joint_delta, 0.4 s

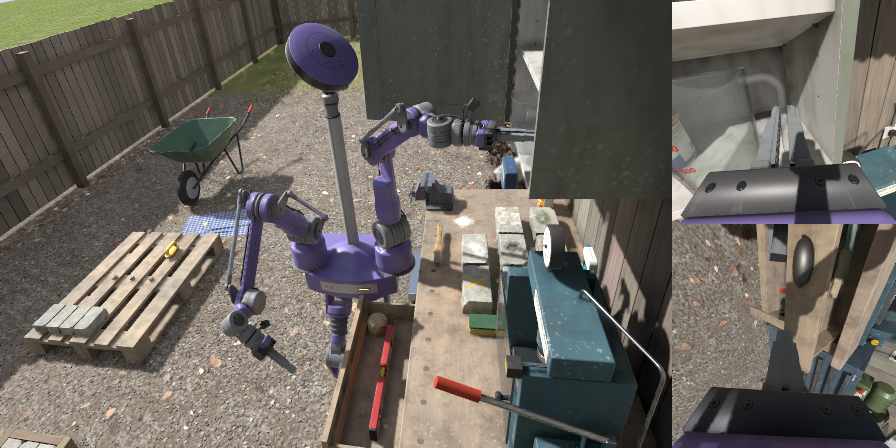R joints 9 40 138 46 88 -7, 517 -95 132, 9 71 -70, 6 70 71, 0. L joints 39 -6 52 -92 39 -87, 311 606 827, 21 98 0, 98 -21 -5, 9. Torso joints 320. Camera 1463 419 1304, -81 -25 -52, -22 97 -13

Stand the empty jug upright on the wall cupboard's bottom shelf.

R454659607641468536500 L577552527495426507491
